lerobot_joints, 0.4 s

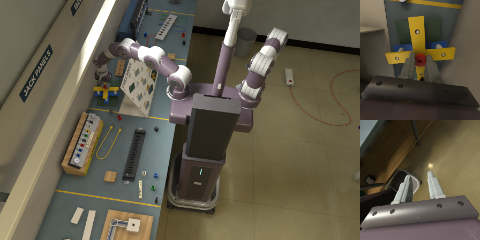R joints 26 0 62 119 108 30 -1, 305 -186 193, 34 37 -87, 73 -68 -1, 36. L joints 71 64 17 57 0 41 -77, 231 672 110, 0 0 -100, 11 99 0, 25. Torso joints 853. Base. Camera -970 136 1553, 57 2 -82, 11 -99 6
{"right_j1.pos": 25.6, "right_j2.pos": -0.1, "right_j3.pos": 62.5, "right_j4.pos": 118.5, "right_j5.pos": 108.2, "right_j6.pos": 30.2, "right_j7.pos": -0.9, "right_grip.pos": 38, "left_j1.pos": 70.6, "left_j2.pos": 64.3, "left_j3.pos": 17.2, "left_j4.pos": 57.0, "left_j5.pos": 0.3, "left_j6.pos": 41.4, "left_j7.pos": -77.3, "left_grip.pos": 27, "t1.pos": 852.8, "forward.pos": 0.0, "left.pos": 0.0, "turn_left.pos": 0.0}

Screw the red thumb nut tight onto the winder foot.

{"right_j1.pos": 25.6, "right_j2.pos": -0.2, "right_j3.pos": 62.5, "right_j4.pos": 118.5, "right_j5.pos": 108.3, "right_j6.pos": 30.2, "right_j7.pos": -0.9, "right_grip.pos": 38, "left_j1.pos": 70.6, "left_j2.pos": 63.7, "left_j3.pos": 17.8, "left_j4.pos": 57.5, "left_j5.pos": -0.1, "left_j6.pos": 40.4, "left_j7.pos": -112.0, "left_grip.pos": 39, "t1.pos": 852.7, "forward.pos": 0.0, "left.pos": 0.0, "turn_left.pos": 0.0}
